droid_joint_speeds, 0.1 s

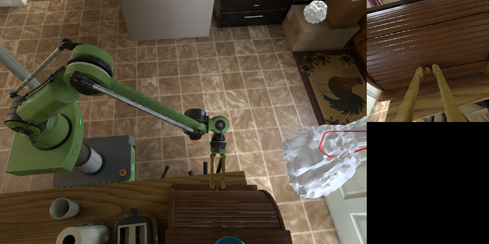R joints 8 50 135 -65 88 -90, 822 -341 98, -10 -90 -42, -99 11 1, 25. Torso joints 245. Camera 655 -464 1035, 5 42 -91, 100 -10 1

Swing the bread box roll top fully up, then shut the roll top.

[-0.08, -0.05, -0.04, 0.00, 0.07, 0.03, 0.32, 0.000]
